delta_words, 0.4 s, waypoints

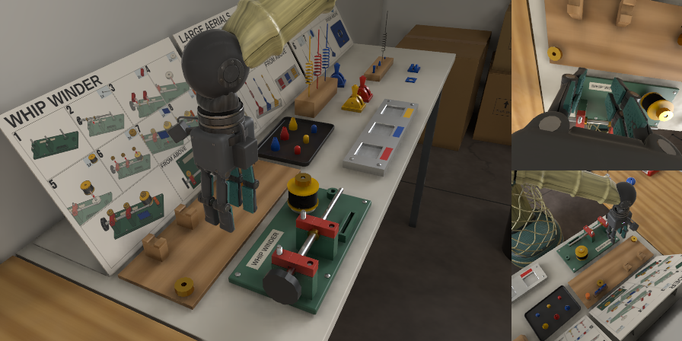R -61 424 547, 0 100 0, 60 0 80, 44. Camera 537, -3 55 84, 100 5 0

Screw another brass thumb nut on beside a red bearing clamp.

R left 50 down 7 near 49 ccw 49
